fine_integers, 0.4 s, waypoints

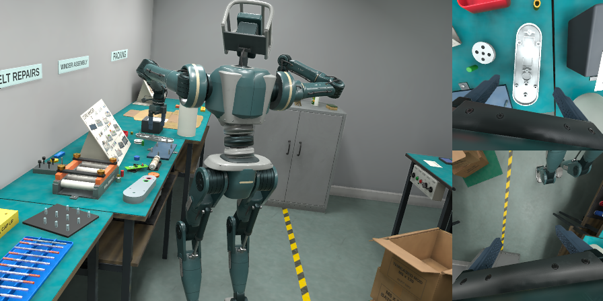R 308 -369 312, 0 0 -100, 0 100 0, 110. L 586 218 82, 0 0 -100, 69 -72 0, 110. Base. Camera -1493 722 644, 87 -40 -30, -38 -92 12
30787,-36883,31190,-2,-31415,-4,11000,58568,21841,8219,-29107,-11720,-59,11000,0,0,0

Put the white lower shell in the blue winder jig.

30817,-36898,31209,-1,-31413,-4,11000,59235,22833,5324,-28089,-13972,-8,8400,-17,3,4
